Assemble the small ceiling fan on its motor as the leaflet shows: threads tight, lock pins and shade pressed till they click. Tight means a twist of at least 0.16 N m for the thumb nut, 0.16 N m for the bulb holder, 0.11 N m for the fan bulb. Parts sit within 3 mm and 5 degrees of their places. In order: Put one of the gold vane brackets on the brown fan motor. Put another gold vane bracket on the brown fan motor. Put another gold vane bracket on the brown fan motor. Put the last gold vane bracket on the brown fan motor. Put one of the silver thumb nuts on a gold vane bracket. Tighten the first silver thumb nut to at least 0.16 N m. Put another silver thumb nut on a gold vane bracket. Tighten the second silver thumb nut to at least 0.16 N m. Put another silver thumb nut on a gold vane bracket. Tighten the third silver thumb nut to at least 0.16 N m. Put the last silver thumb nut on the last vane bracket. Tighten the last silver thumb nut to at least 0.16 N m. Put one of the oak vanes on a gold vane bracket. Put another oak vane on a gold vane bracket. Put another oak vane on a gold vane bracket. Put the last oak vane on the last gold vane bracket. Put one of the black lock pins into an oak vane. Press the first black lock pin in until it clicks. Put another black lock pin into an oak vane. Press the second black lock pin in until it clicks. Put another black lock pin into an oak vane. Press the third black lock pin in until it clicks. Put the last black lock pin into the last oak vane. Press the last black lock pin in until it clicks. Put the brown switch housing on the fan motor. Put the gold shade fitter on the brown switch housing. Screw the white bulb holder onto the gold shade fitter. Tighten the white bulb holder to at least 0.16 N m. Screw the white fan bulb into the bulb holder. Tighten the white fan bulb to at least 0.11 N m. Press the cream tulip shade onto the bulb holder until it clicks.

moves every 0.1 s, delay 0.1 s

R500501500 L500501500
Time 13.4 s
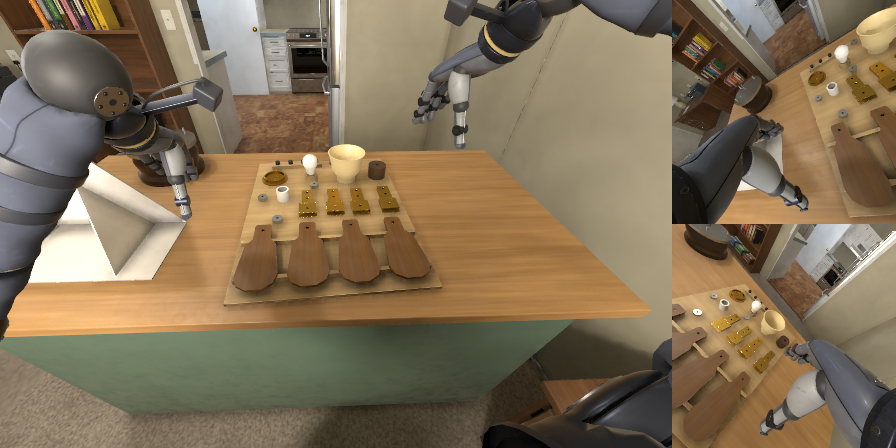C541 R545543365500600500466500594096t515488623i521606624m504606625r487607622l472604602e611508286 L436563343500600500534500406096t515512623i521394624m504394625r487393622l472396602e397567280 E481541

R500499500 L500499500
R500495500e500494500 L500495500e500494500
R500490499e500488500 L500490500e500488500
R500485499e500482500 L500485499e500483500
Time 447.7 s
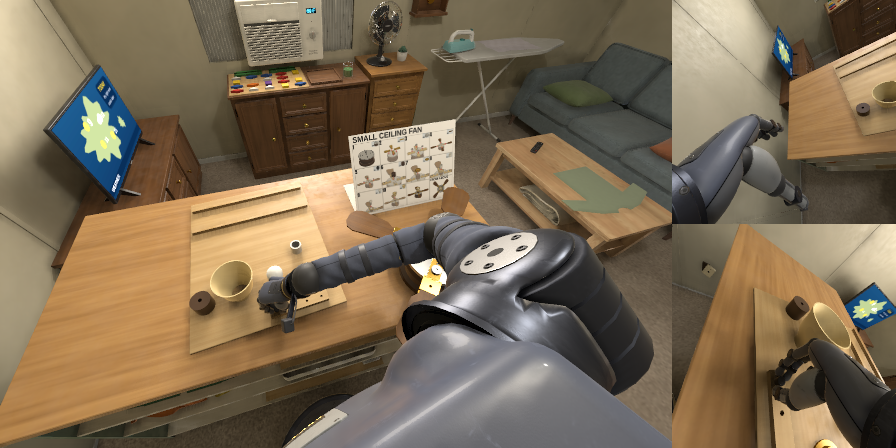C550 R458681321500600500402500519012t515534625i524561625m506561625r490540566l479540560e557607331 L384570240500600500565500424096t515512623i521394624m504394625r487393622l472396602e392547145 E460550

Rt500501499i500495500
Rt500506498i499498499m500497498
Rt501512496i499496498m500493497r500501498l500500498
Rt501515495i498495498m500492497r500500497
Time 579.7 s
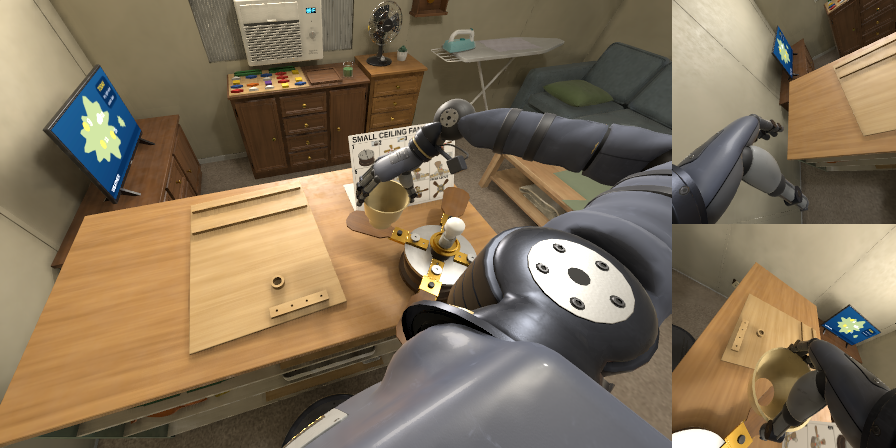C550 R533611361500600500400500498096t514484620i521609622m504601625r487600622l472600605e613554310 L384569240500600500565500424096t515512623i521394624m504394625r487393622l472396602e392547145 E460550

R558483491500513500500
R558484488500514500500t498506501r501497501e513503450
R558487489500515499500e509503453
R555492493499515499500e505503462
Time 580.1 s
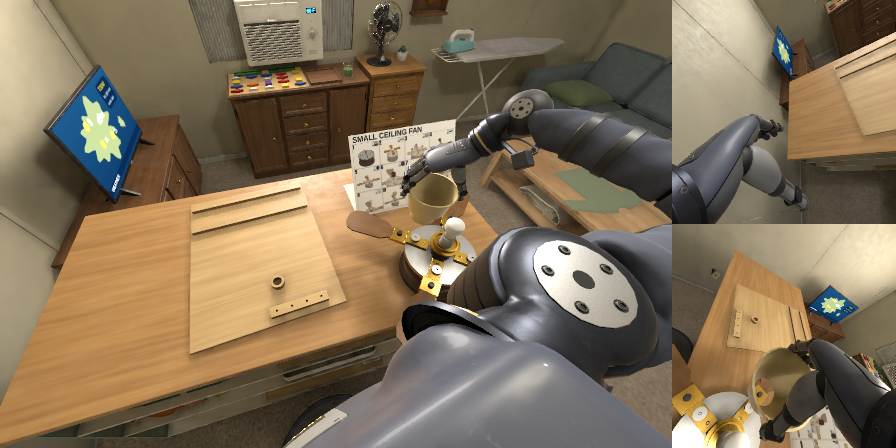C550 R558603358499600500402499518096t514484620i521609622m504601626r487600622l472600605e621556288 L384570240500600500565500424096t515512623i521394624m504394625r487393622l472396602e392547145 E460550

R541502498499511500500
R524510502500506500500
R512511503500503499500
R506507502
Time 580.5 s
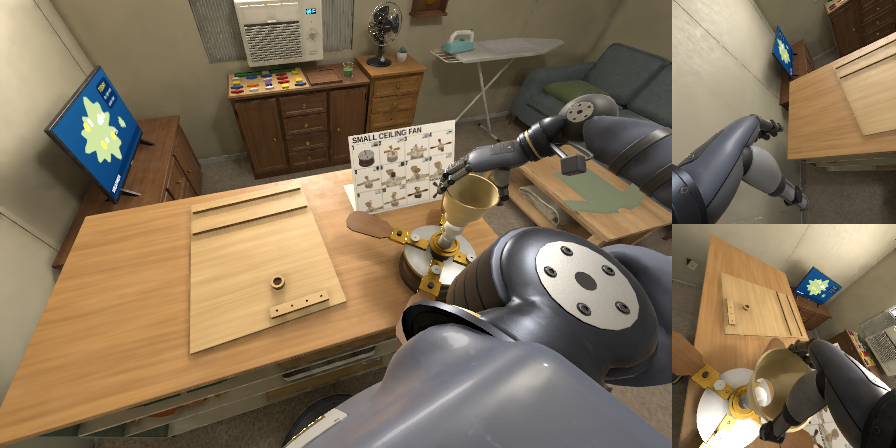C550 R576603356499600500406499534096t514484620i521609622m504601626r488599622l472600605e623558276 L384570240500600500565500424096t515512623i521394624m504394625r487393622l472396602e392547145 E460550

R503504500
Rt499506502
hold
hold
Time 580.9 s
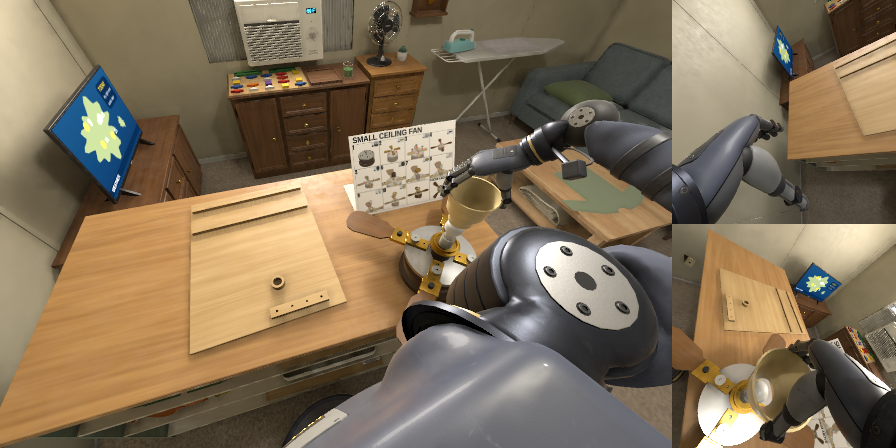C550 R578605356500600500406500535096t515483620i521609622m504601626r488599622l472600605e623558275 L384570240500600500565500424096t515512623i521394624m504394625r487393622l472396602e392547145 E460550

hold
hold
hold
R499500499
